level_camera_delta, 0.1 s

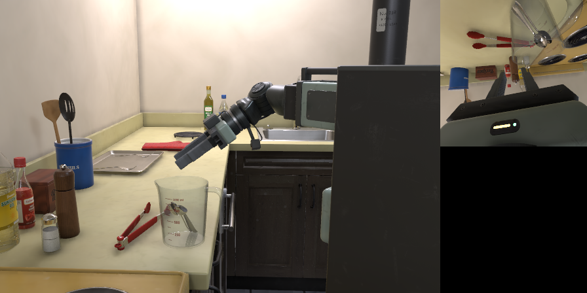R -97 225 978, -81 58 -9, 16 7 -98, 40. Camera 410, 0 19 98, 100 0 0

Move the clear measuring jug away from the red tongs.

R500504500498504498500
